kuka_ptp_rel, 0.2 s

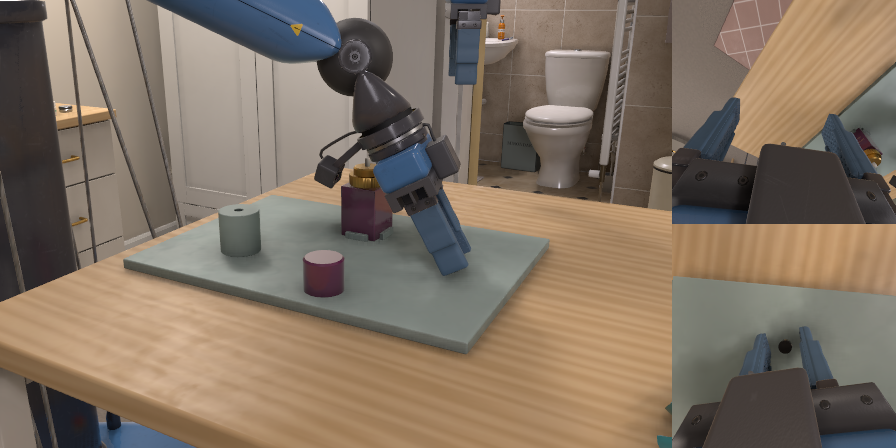R joints -26 26 39 -7 -37 14, 596 17 832, 45 13 -88, 28 -96 0, 35. L joints 16 10 95 0 -105 10, 482 331 981, 0 0 -100, 44 -90 0, 94. Torso joints 845. Camera 828 -617 1089, -48 82 -32, 86 50 -1

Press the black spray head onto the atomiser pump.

R: PTP_REL {A1 -0.03, A2 -0.12, A3 0.18, A4 -0.02, A5 -0.06, A6 0.03}
R: GRIP(0.0)
L: PTP_REL {A1 0.01, A2 -0.03, A3 0.07, A4 0.00, A5 -0.02, A6 -0.01}
